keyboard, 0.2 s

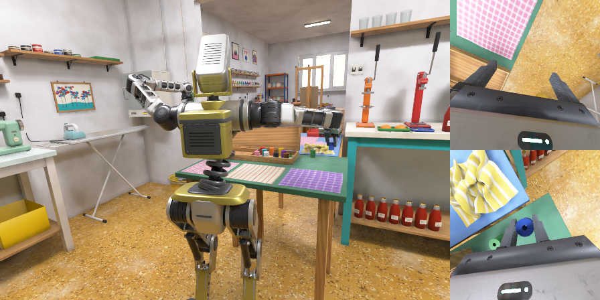R 615 314 1322, 31 90 30, 70 0 -72, 30. L -222 156 1369, 0 100 0, -97 0 25, 110. Base. Camera 399, -1 23 97, 100 5 0

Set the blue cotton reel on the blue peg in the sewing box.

R> a24 r18 w4 q2 x4
